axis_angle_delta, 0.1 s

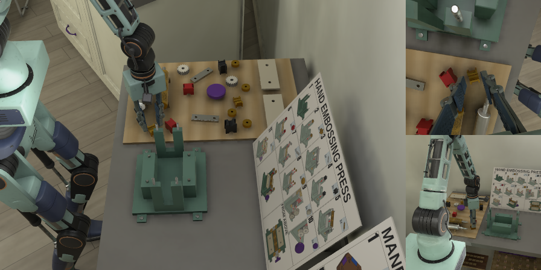R 412 -53 58, 0 0 -100, -91 -42 0, 34. Base. Camera 575 -966 1046, -1 65 -76, 100 -2 -3

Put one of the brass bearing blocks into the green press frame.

position: 0.0 0.0 -1.3; rotation: 0.15 -0.85 -0.51 0.1
base: 0.0 0.0 0.0
